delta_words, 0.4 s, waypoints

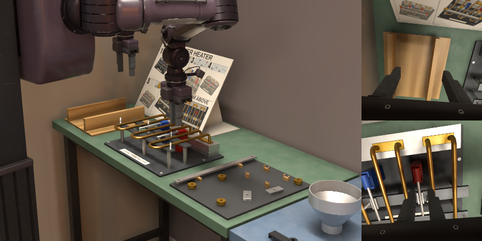R -12 583 1671, 1 100 0, 57 0 -82, 19. L -201 510 2028, 0 100 0, 60 0 -80, 70. Base. Camera 702, 0 33 94, 100 0 0

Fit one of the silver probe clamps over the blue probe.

R right 42 up 1 near 66 cw 28 open 19 L right 0 tipaway 0 B500500500
